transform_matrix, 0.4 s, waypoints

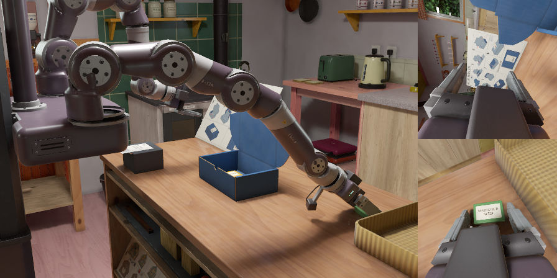R 711 -367 22, 73 -20 -65, -26 -97 0, 86. L 527 215 245, 95 5 -30, -30 0 -95, 94. Base. Camera -184 -1110 516, 47 84 -26, 87 -49 -1
right matrix: 0.629 -0.261 0.733 0.711 -0.171 -0.965 -0.197 -0.367 0.759 -0.001 -0.652 0.022; gripper: 0.086
left matrix: 0.045 -0.303 0.952 0.527 -0.999 0.003 0.048 0.215 -0.017 -0.953 -0.302 0.245; gripper: 0.094
base: 0.000 0.000 0.000

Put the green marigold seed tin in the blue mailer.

right matrix: 0.630 -0.261 0.732 0.711 -0.171 -0.965 -0.197 -0.367 0.758 -0.001 -0.652 0.023; gripper: 0.080
left matrix: 0.045 -0.302 0.952 0.527 -0.999 0.003 0.048 0.215 -0.017 -0.953 -0.302 0.245
